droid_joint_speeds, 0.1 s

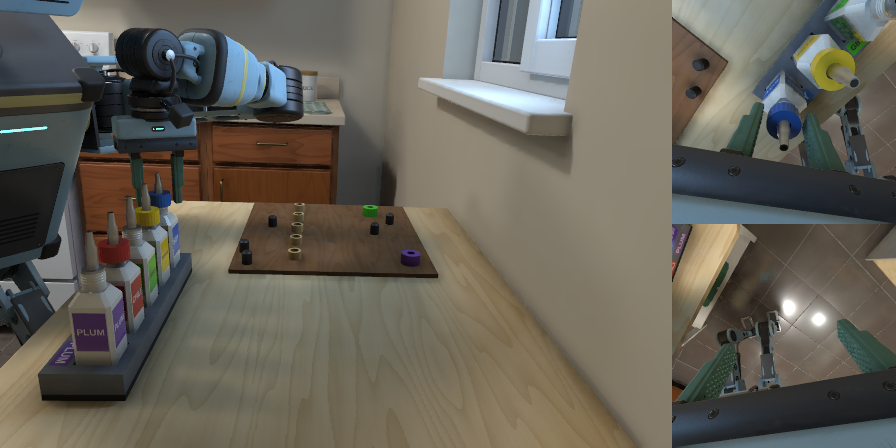R joints 152 62 -77 124 -56 112 -110, 358 -279 1041, 0 0 -100, 0 -100 0, 110. L joints 129 40 -75 128 105 -102 -114, 385 146 924, 0 -1 -100, -39 -92 1, 44. Torso joints 293. Base. Camera 1062 -317 1153, -56 76 -32, 80 60 4

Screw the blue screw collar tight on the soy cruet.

[0.01, 0.00, 0.00, -0.01, 0.01, 0.01, 0.00, 0.00, 0.34, 0.05, -0.36, 0.02, 0.09, 0.26, 2.14, 0.60, -0.004, 0.000, 0.000, 0.00]
